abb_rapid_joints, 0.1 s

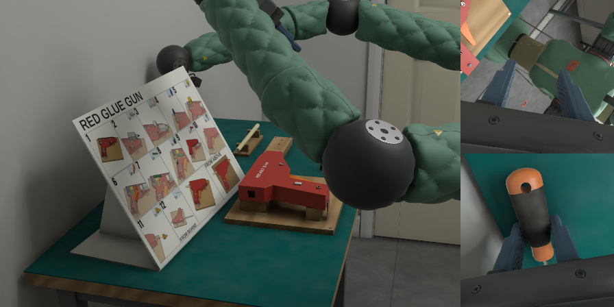R joints 107 30 -115 70 -73 83 -43, 971 -234 27, -2 -6 -100, -98 19 1, 31. L joints 100 37 -74 94 -34 103 -164, 672 78 314, -59 -38 -71, -60 -38 70, 50. Torso joints 446. Base. Camera 574 1326 594, 16 -92 -36, -99 -16 -3
T_ROB_R: MoveAbsJ [106.6,29.7,-114.7,70.3,-73.4,82.5,-43.0], vmax, fine, tool0;
T_ROB_R: g_MoveTo 31.2;
T_ROB_L: MoveAbsJ [100.1,37.0,-74.0,93.9,-34.5,103.0,-163.9], vmax, fine, tool0;
T_ROB_L: g_MoveTo 50.5;
Set_torso [446.3];
Set_base [0.0,0.0,0.0];

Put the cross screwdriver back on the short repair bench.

T_ROB_R: MoveAbsJ [105.9,29.7,-114.7,70.1,-73.9,81.7,-43.2], vmax, fine, tool0;
T_ROB_R: g_MoveTo 19.1;
